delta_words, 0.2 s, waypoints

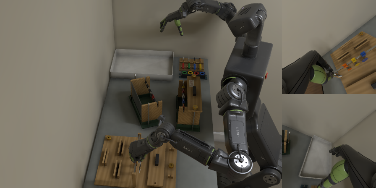R 163 1060 1699, 0 100 0, -92 0 39, 96, tips 15 -12 123, 21 106 124, 4 106 125, -13 107 122, -28 104 102. L -19 1214 941, -1 100 0, 99 1 -10, 0, tips 15 -37 124, 17 -51 125, 6 -44 70, -10 -40 62, -21 -40 56. Base. Camera 1390, -1 67 74, 100 1 0

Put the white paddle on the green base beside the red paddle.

R right 0 tipaway 0 L left 2 up 50 away 9 ccw 1t501494498i500501499m500500499r500499499l500499499 B500500500
